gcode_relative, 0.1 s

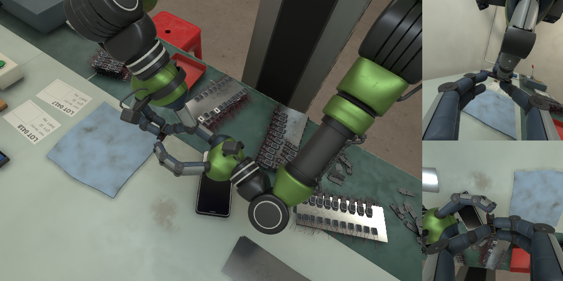R 411 -62 170, 4 5 -100, 20 -98 -4, 5, tips 0 -12 129, 12 10 130, -12 12 131. L 419 -54 156, 39 -91 14, -92 -36 16, 21, tips 0 21 146, 12 -17 146, -12 -19 146. Camera 637 151 621, -49 -25 -84, -56 82 9

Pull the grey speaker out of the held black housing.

T1 G91 G1 X0.0 Y0.0 Z0.0 A0.0 B0.0 C0.0 S0.0
T2 G91 G1 X0.3 Y0.3 Z0.4 A0.0 B0.0 C0.0 S20.6
